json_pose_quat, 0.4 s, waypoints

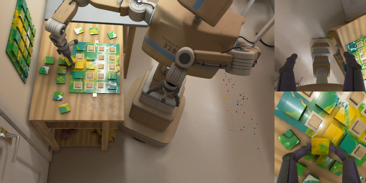R 229 -586 43, -7 13 -99, 57 82 7, 45, tips 0 -31 146, 0 30 146. L 347 -3 295, 0 0 -100, 0 -100 0, 126, tips 0 75 146, 0 -74 147. Base. Camera 892 -63 1328, -45 -6 -89, -38 92 14
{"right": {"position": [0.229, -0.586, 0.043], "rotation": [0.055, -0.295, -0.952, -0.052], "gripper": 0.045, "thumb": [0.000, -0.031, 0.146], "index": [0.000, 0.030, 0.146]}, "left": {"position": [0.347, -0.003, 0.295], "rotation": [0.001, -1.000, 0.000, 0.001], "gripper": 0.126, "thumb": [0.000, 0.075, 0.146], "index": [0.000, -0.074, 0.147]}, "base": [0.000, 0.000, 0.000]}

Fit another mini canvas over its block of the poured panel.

{"right": {"position": [0.239, -0.529, 0.056], "rotation": [0.028, -0.397, -0.917, -0.032], "gripper": 0.030, "thumb": [0.000, -0.019, 0.143], "index": [0.000, 0.013, 0.142]}, "left": {"position": [0.346, -0.003, 0.295], "rotation": [0.001, -1.000, 0.000, 0.002]}}
